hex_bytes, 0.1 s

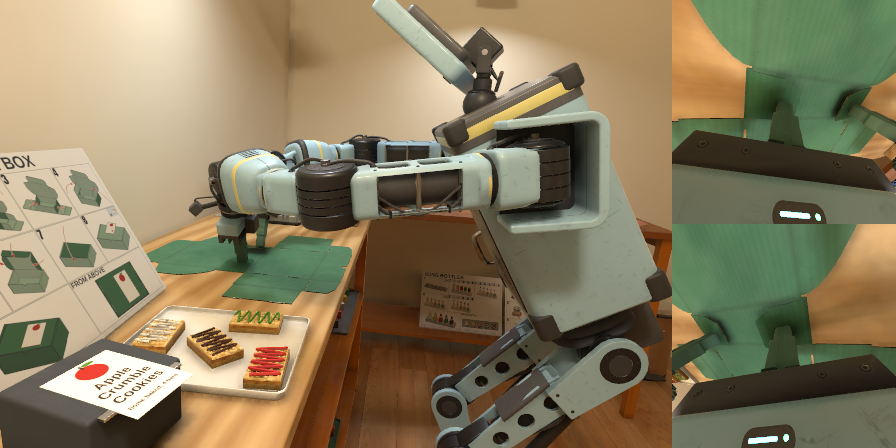R -183 304 1109, -5 95 -32, 14 32 94, 0. L -201 303 969, 5 94 33, 15 -33 93, 0. Base. Camera 326, 1 22 98, 100 -5 0

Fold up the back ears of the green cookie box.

7FD8007E8800800800FFF7FF8047F17F37FD802FF0800800800
